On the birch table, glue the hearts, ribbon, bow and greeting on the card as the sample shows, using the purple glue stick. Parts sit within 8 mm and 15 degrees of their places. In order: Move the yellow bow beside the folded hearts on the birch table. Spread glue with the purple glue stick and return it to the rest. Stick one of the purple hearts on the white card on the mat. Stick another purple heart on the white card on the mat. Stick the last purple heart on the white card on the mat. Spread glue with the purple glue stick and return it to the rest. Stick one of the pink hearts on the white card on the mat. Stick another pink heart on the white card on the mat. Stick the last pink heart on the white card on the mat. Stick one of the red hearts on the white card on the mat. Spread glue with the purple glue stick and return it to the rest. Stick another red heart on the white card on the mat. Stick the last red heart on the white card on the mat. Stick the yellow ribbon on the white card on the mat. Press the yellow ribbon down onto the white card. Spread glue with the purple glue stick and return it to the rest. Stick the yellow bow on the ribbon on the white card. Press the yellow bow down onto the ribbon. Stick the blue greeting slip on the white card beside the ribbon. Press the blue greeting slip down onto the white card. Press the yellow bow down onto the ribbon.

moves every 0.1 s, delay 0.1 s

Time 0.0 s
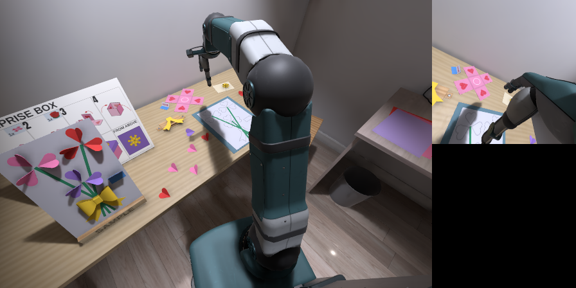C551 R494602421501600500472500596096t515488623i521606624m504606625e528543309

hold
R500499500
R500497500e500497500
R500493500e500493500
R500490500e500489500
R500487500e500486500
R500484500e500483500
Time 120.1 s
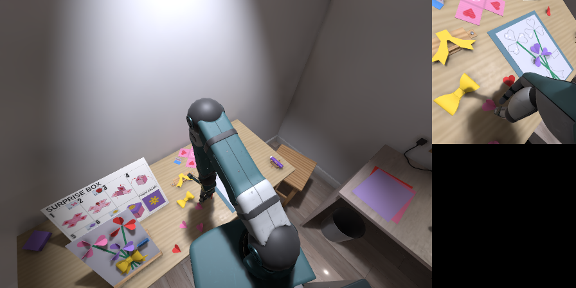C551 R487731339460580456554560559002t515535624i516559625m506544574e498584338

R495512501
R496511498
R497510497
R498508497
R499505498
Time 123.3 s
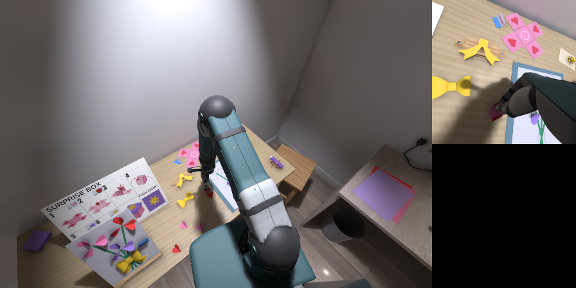C551 R491728360507582443488557581000t515542624i516554625m507544563e505584342

R509502529503459499500
R509502528503459498500
R509502527503460498500
R508502524503466498500
R506501517502475499500
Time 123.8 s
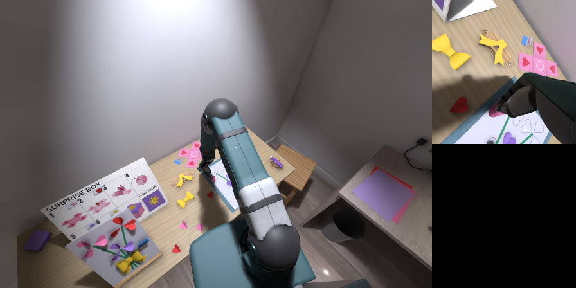C551 R497729376544584467438555556000t515542624i516554625m507544563e508589346

R504501510501485499500
R501500504501493500500
hold
hold
hold
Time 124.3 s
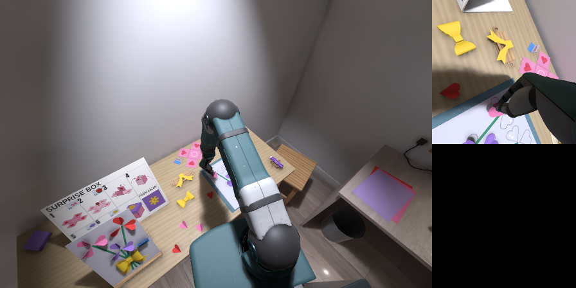C551 R499730380550584477429554544000t515542624i516554625m507544563e509590346

R500502500
R500505500
R500511500
R500516501500499500500
R500517501
R500514500
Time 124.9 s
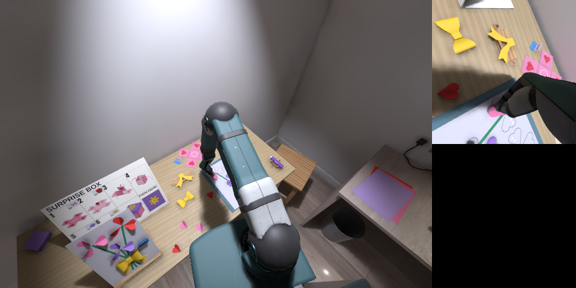C551 R499734380550584477428555544000t515542624i516554625m507544563e509594348

R500509500501500500500
R500505500
R500503500
hold
R500501500500500500500
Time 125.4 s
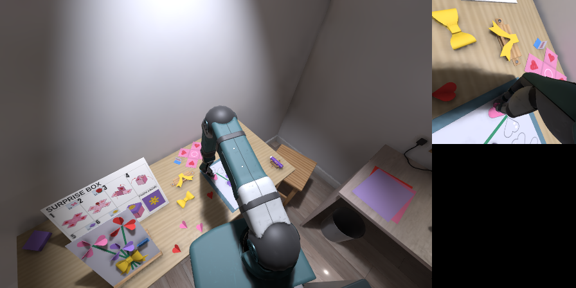C551 R498738380550584478428554544000t515542624i516553625m507544563e508598349

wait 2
Rt501504499i501497499
Rt500499500i500499500
Rt500498500i500502500
Rt500496500i499504500
Rt500496500i499505500
hold
Ri499504500
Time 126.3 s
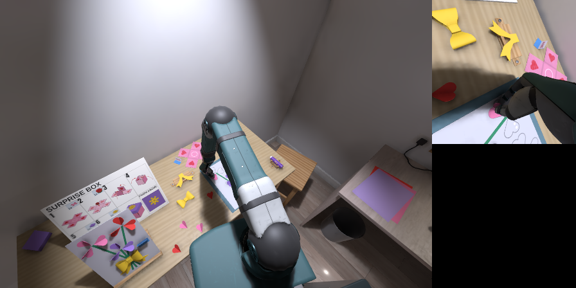C551 R498738380550584478428554544000t515537624i516556625m507544563e508598349

Ri499504501
R500500500i499504501
R500499500i499505501
R499497501
R497492502
R496485502500501500500t500498500i500501500m500500501
R495478500500503500500i500498500m500498503
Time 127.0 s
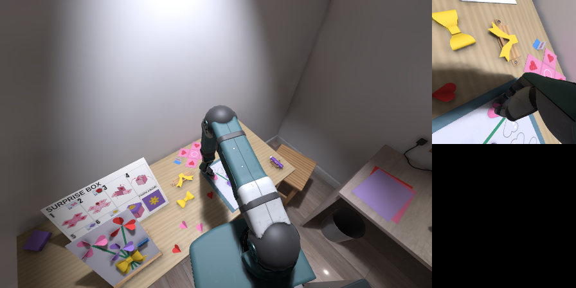C551 R498737380550584478428554544001t515536624i515561625m507544563e508597348

R496476494499509501500m500499507
R498480485498519501500m500500505
R500487476498529502500m500500504
R501494468498538503500m500502504
R501499464497542503500
